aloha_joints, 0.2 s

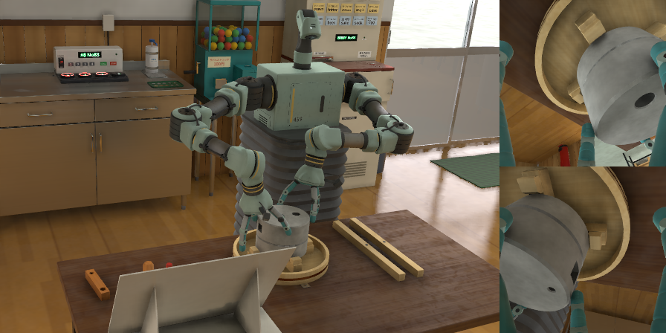R joints 83 59 -91 86 -106 97 -60, 491 -357 135, -11 27 -96, -58 -80 -16, 142, tips 0 -82 146, 71 41 146, -67 29 149. L joints 78 -3 -90 99 -141 97 67, 403 -170 136, 12 -24 -96, 99 -8 15, 140, tips 0 81 147, 71 -41 147, -66 -29 150. Torso joints 366. Base. Camera 1937 -1103 958, -84 40 -36, 41 91 7
[1.370, -0.054, -1.563, 1.727, -2.458, 1.690, 1.174, 0.99, 0.000, 0.081, 0.147, 0.071, -0.041, 0.147, -0.066, -0.029, 0.150, 1.445, 1.032, -1.591, 1.495, -1.852, 1.698, -1.051, 1.00, 0.000, -0.082, 0.146, 0.071, 0.041, 0.146, -0.067, 0.029, 0.149, 0.366, 0.000, 0.000, 0.000]

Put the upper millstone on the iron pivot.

[1.433, -0.015, -1.540, 1.785, -2.424, 1.735, 1.166, 1.00, 0.000, 0.081, 0.147, 0.071, -0.041, 0.147, -0.069, -0.034, 0.149, 1.555, 1.074, -1.622, 1.579, -1.928, 1.789, -1.087, 1.00, 0.000, -0.077, 0.146, 0.067, 0.039, 0.146, -0.066, 0.035, 0.147, 0.366, 0.000, 0.000, 0.000]
